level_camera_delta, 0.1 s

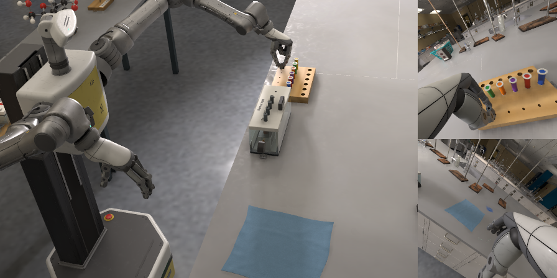R -290 880 974, 0 100 0, 96 0 -29, 104, tips 9 -10 133, 25 112 135, 7 113 135, -11 113 131. L 195 1112 1902, -5 98 -17, -100 -5 1, 2, tips 16 -36 134, 18 -60 136, 7 -49 68, -11 -46 60. Base. Camera 1184, -6 61 79, 100 9 0

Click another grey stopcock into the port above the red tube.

R500500500500500500500 L501508498501500503498t502485495i502516494m500501501r500501501 B500500500
